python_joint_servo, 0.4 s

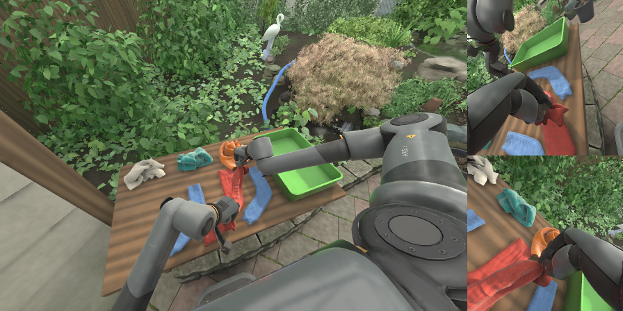R joints 59 76 -93 117 26 -41 81, 556 -213 135, -1 0 -100, 99 14 -1, 0, tips 16 49 119, 24 54 124, 6 53 123, -13 50 121. L joints 0 13 -38 124 -162 78 169, 332 -83 137, 1 1 -100, -57 82 0, 0, tips 16 -49 120, 24 -54 124, 6 -56 125, -13 -49 121. Torso joints 732. Base. Camera 125 -27 706, 64 -23 -73, -33 -94 0
right.servo_j([1.038, 1.325, -1.621, 2.040, 0.460, -0.721, 1.421])
right.gripper.move(0.000)
right.move_thumb(0.016, 0.049, 0.119)
right.move_index(0.024, 0.054, 0.124)
right.move_middle(0.006, 0.053, 0.123)
right.move_ring(-0.013, 0.050, 0.121)
left.servo_j([-0.004, 0.233, -0.666, 2.157, -2.826, 1.366, 2.950])
left.gripper.move(0.000)
left.move_thumb(0.016, -0.049, 0.120)
left.move_index(0.024, -0.054, 0.124)
left.move_middle(0.006, -0.056, 0.125)
left.move_ring(-0.013, -0.049, 0.121)
torso.move(0.732)
base.move(0.000, 0.000, 0.000)

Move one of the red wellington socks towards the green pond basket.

right.servo_j([1.017, 1.279, -1.650, 1.983, 0.395, -0.695, 1.469])
right.move_thumb(0.022, 0.073, 0.105)
right.move_index(0.022, 0.035, 0.115)
right.move_middle(0.006, 0.045, 0.118)
left.servo_j([-0.029, 0.252, -0.675, 2.110, -2.825, 1.290, 2.931])
left.move_thumb(0.022, -0.074, 0.105)
left.move_index(0.022, -0.034, 0.115)
left.move_middle(0.006, -0.043, 0.118)
